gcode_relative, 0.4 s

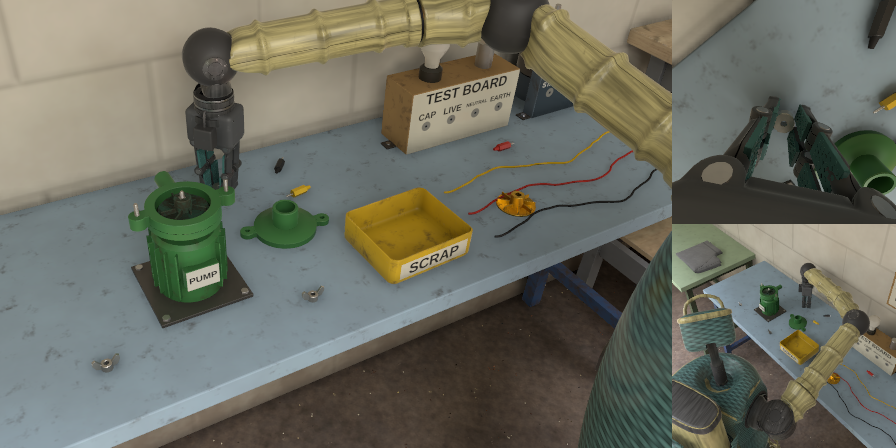R 869 43 815, 0 0 -100, -93 -36 0, 22. Camera 108 717 1519, 47 -63 -62, -78 -63 5

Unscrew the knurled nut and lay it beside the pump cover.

G91 G1 X0.3 Y0.3 Z-12.5 A-0.1 B0.3 C-0.7 S11.7
